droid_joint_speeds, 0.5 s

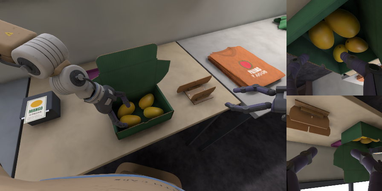R joints -43 116 25 120 -10 15 -6, 421 -234 175, 37 69 -62, -88 47 0, 63, tips 0 -40 146, 0 40 147. L joints 110 43 -119 138 -42 -19 0, 331 136 100, 26 -45 -86, 97 13 23, 60, tips 0 20 146, 0 -57 147. Torso joints 444. Base. Head 13 52. Camera 99 16 525, 59 14 -80, 22 -97 0

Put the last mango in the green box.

[0.00, 0.00, 0.00, 0.00, 0.00, 0.00, 0.00, 0.49, 0.000, 0.000, 0.000, 0.000, 0.000, 0.000, 0.01, 0.00, 0.00, 0.01, -0.01, 0.00, 0.01, 0.52, 0.000, 0.000, 0.000, 0.000, 0.000, 0.000, 0.000, -0.011, -0.069, 0.187, 0.00, 0.00]
